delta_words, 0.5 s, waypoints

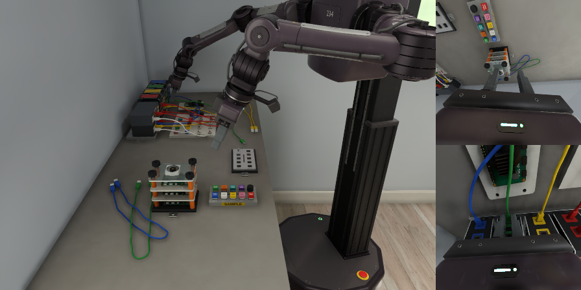R -249 590 1619, -38 93 2, -4 0 -100, 11. L -10 390 760, -37 92 10, -26 -1 -96, 40. Base. Camera 640, -1 47 88, 100 3 0

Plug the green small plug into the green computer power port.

R left 1 down 3 away 1 tipaway 0 close 11 L left 4 down 1 away 2 tipaway 0 B501500501
